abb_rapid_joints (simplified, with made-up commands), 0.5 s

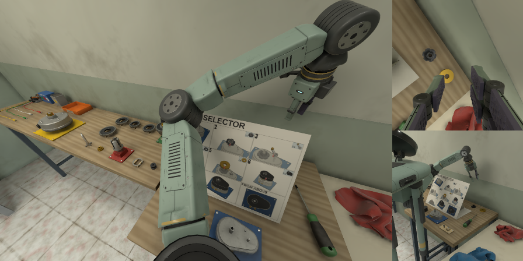R joints -13 109 57 96 84 104 -123, 633 -328 1128, 31 -25 -92, 51 -77 38, 34. Torso joints 615. Base. Camera 242 1 1356, 78 1 -62, 1 -100 0
MoveAbsJ [-12.7,109.4,57.2,96.1,84.0,104.0,-123.4], v10, fine, tool0;
g_MoveTo 33.8;
Set_torso [614.6];
Set_base [0.0,0.0,0.0];

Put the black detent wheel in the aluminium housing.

MoveAbsJ [-8.0,107.3,76.2,85.9,74.0,103.6,-133.8], v300, fine, tool0;
Set_base [-0.1,0.0,0.0];
